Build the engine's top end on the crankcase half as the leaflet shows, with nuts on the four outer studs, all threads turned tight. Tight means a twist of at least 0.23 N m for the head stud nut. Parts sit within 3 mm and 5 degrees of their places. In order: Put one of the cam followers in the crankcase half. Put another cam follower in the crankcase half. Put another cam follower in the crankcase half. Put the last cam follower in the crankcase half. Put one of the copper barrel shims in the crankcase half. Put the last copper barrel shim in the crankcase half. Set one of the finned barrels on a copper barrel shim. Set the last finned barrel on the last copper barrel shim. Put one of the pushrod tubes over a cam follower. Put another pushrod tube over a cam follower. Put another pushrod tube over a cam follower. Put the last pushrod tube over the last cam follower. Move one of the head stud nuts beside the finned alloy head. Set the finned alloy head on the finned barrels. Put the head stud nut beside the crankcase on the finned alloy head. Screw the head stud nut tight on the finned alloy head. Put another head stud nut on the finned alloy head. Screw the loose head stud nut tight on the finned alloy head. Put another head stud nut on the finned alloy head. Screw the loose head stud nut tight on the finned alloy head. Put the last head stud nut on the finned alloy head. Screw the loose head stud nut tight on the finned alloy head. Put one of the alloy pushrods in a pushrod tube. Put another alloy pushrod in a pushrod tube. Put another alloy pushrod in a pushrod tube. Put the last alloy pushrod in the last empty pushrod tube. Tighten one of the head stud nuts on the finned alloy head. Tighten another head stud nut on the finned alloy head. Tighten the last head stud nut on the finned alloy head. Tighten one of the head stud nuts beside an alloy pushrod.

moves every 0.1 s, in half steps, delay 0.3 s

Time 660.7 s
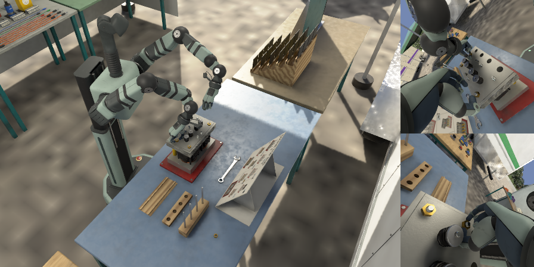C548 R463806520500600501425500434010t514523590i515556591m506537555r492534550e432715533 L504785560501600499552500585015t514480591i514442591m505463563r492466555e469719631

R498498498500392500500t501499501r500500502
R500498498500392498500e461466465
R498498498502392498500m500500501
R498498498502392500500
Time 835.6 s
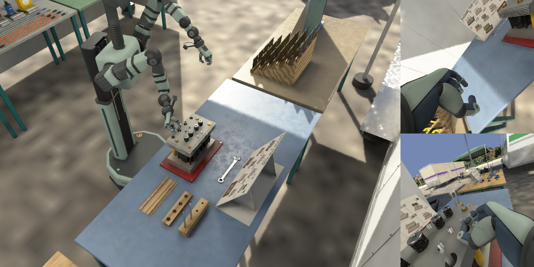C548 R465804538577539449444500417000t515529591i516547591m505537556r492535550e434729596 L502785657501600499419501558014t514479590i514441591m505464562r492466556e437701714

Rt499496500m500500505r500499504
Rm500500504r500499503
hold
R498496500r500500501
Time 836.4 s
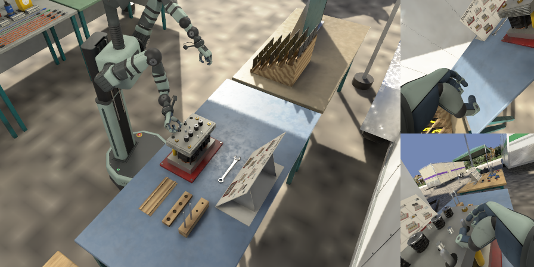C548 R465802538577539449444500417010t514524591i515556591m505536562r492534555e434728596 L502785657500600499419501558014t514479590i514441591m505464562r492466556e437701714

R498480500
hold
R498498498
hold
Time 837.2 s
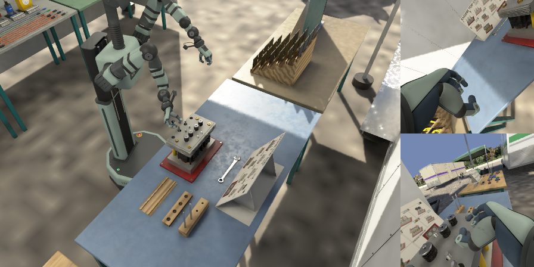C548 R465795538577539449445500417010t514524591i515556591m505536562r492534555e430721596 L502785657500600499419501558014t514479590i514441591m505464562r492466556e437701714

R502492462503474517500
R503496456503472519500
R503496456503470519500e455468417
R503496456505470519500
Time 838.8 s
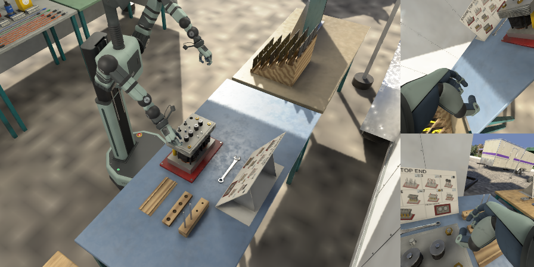C548 R471793507557581514525499403010t514524591i515556591m505536562r492534555e390707547 L502785657501600500419501558014t514479590i514441591m505464562r492466556e437701714

R508498465488470514500
R508498465488470514500
R508498465487472516500
R508498465487472516500
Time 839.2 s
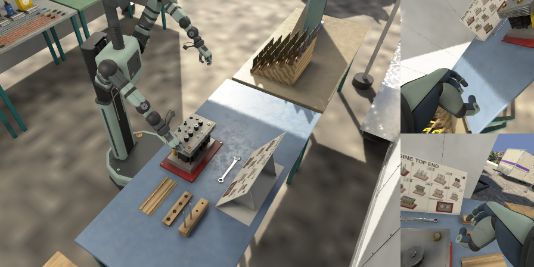C548 R473793498543588519547496412010t514524591i515556591m505536562r492534555e392711544 L502785657501600500419501558014t514479590i514441591m505464562r492466556e437701714

R510498465488470514500
R510498465489470514500
R508500467489470514500
R507502469488470514500
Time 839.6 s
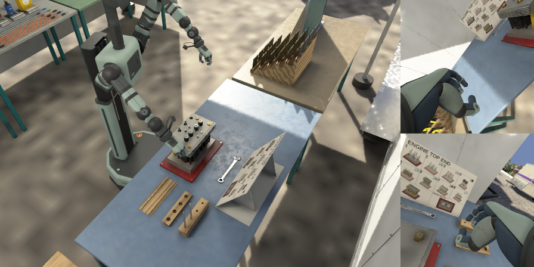C548 R474794490528594518567494426010t514524591i515556591m505536562r492534555e397717541 L502785657501600500419501558014t514479590i514441591m505464562r492466556e437701714

R509506473488472514500
R507510481486472514500
R504514487486470512500
R504520490485470508500
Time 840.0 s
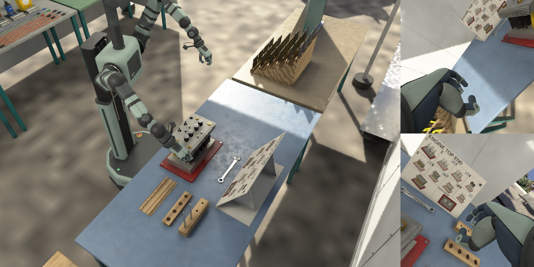C548 R476795482513598514582497443010t514524591i515556591m505536562r492534555e402725537 L502785657501600500419501558014t514479590i514441591m505464562r492466556e437701714

R501524494485474506500
R500520500487480504500
R500514502491486503500
R499506504496492501500
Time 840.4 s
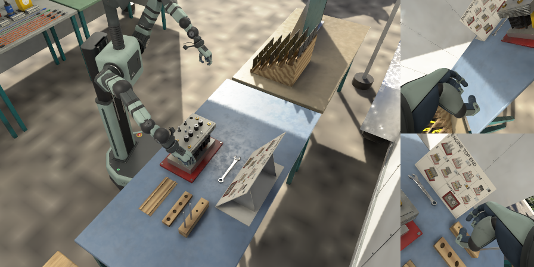C548 R477799479504600504593498463010t514524591i515556591m505536562r492534555e405733535 L502785657501600500419501558014t514479590i514441591m505464562r492466556e437701714

R497500504
hold
hold
hold
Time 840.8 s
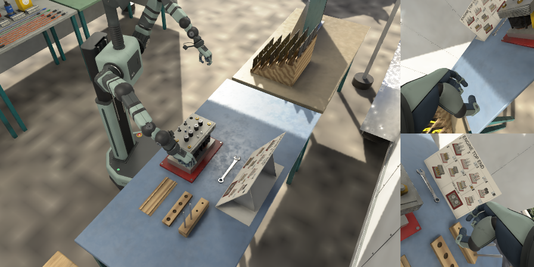C548 R477802478502600501595498470010t514524591i515556591m505536562r492534555e406735535 L502785657501600500419501558014t514479590i514441591m505464562r492466556e437700714

hold
R499496506
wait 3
Rt500499501i500501502m500500501
Rt501494507i499508509m499501510
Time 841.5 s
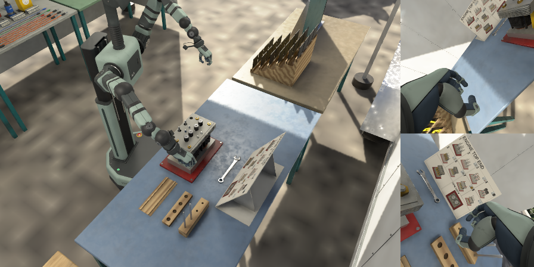C548 R477801479502600501595498469010t514524591i515556591m505536562r492534555e406734535 L502785657501600500419501558014t514479590i514441591m505464562r492466556e437701714

Rt500482513i501520513m499508527
Rt501472512i503527511m499532540
Rt500474506i505523504m501550532
Rt498482500m501545516
Ri503505498m501526502
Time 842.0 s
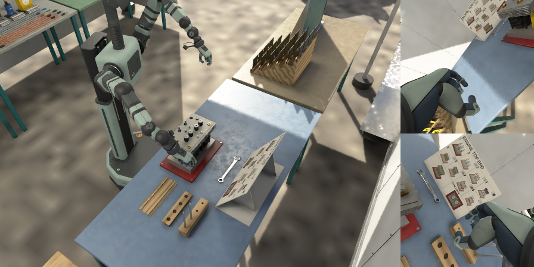C548 R477801479502600501595498469040t515507603i515576605m504544590r492534555e406734535 L502785657501600500419501558014t514479590i514441591m505464562r492466556e437701714

hold
hold
Rm500501500
B502496500
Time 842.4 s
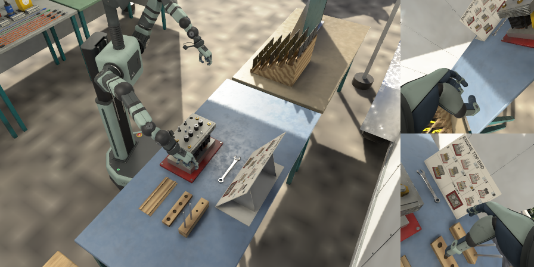C548 R477802479502600501595498469080t513490603i519587605m505588605r492534555e406734535 L502785657501600500419501558014t514479590i514441591m505464562r492466556e437701714

B507486500
B513473500
R499506492 B518461499
B521453499
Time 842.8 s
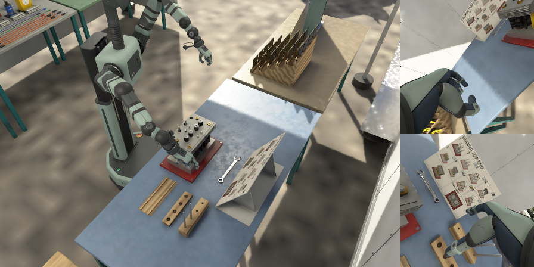C548 R477800477502600500595498469080t513489603i520586605m505589605r492534555e407734532 L502785656501600499419501558014t514479590i514441591m505464562r492466556e438701711

R497504491500500500500 B523448500
B524447500
B523451500
B520458500
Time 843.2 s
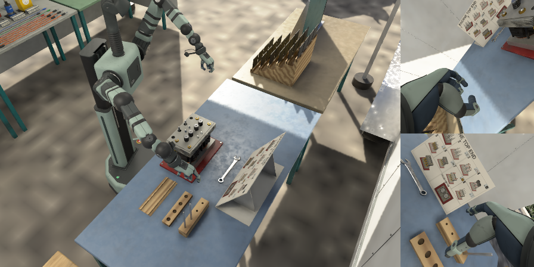C548 R480802454502600501595498469080t513489603i520586605m505589605r492534555e409735510 L505785632500600500419500559014t514479590i514441591m505464562r492466556e440701689

B515467500
B509479500
B504492499
hold
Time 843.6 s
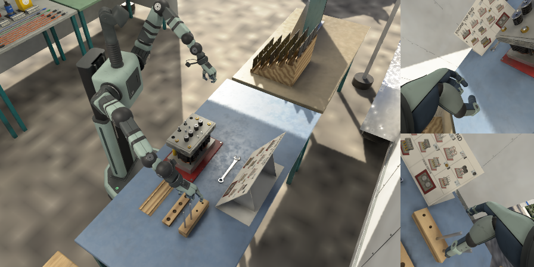C548 R482802433502600501595498469080t513489603i520586605m505589605r492534555e411733490 L508785611501600500419500559014t514479590i514441591m505464562r492466556e442701669

hold
hold
hold
hold
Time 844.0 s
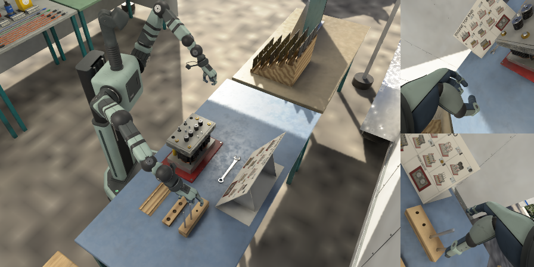C548 R482800432502600500595498469080t513489603i520586605m505589605r492534555e411733488 L508785610501600499419501559014t514479590i514441591m505464562r492466556e443701667

hold
hold
hold
hold
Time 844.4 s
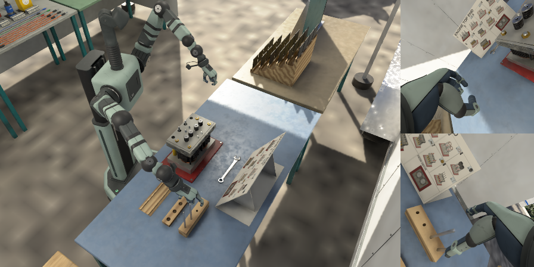C548 R482802430502600500595498469080t513489603i520586605m505589605r492534555e411734487 L508785609500600500419501559014t514479590i514441591m505464562r492466556e443701666

Rt500502501i501500500m500498500
R498502502t500505501i500496500m500495500
Rt500508501i500493500m500492500
Rt500511501i500492499m500490500
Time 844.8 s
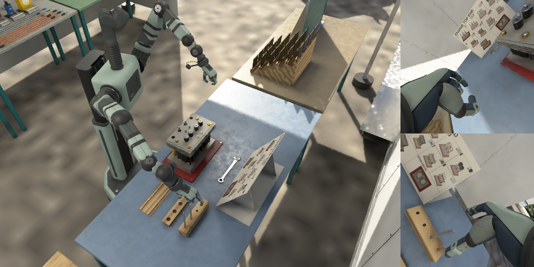C548 R482801431502600500595498469080t513490603i520586605m505589605r492534555e411734488 L508785609501600500419501559014t514479590i514441591m505464562r492466556e443701666

R497498506t500510501m500489500
Ri500495499m500489500
R497500504t500506499i500493500m500489500
Rt500507499i500490500m500489500
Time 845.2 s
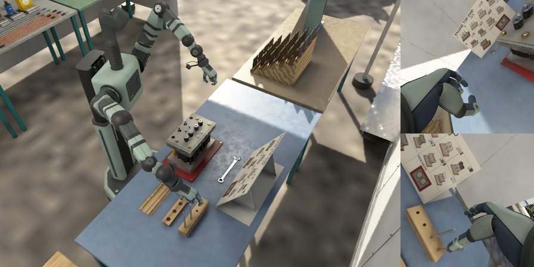C548 R482802431502600500595498469063t513501606i520576605m505578605r492534555e411734488 L508785609501600500419501559014t514479590i514441591m505464562r492466556e443701666

Rt500509499i500489500m500489500
R497500504t500509500i500489500
Rt500510500i500495500m500495500
R497500504t500509500i500495500m500496500
